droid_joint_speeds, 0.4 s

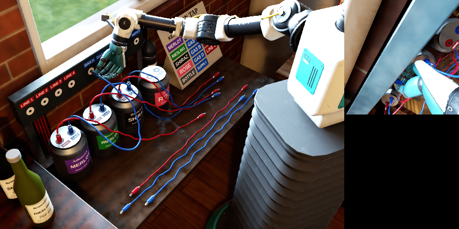R joints 34 50 55 -119 78 -54, 570 -508 288, 83 36 -41, -35 -22 -91, 8, tips 16 36 124, 21 60 126, 4 57 126, -13 53 122, -28 54 109. Torso joints 452. Base. Camera 710 596 1187, -26 -65 -72, -93 36 1

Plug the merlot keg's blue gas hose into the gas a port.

[0.03, -0.01, -0.05, -0.01, 0.00, -0.03, 1.00, 0.000, 0.000, 0.000, 0.000, 0.000, 0.000, 0.000, 0.000, 0.000, 0.000, 0.000, 0.000, 0.000, 0.000, 0.000, 0.000, 0.000, 0.000, 0.000]
